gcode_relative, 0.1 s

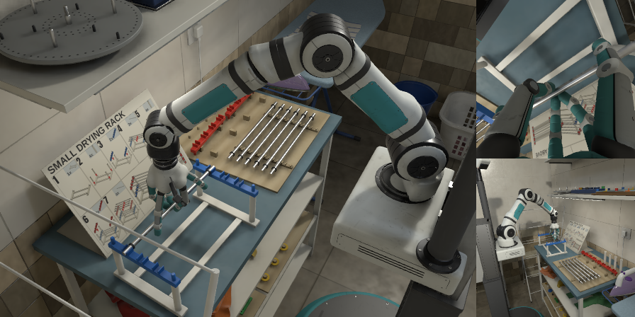R 575 282 1008, 0 0 -100, 100 -6 0, 11, tips 0 -15 146, 90 -29 145, 7 10 146, -8 10 147, -99 -32 141. Base. Camera -2 918 1921, 38 -64 -67, -86 -51 0

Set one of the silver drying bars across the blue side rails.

G91 G1 X0.0 Y0.0 Z0.0 A0.0 B0.0 C0.0 S14.5
M100 (thumb) 0.0 -3.1 0.0
M100 (middle) 1.5 1.8 -0.8
M100 (ring) -1.6 1.8 -0.8
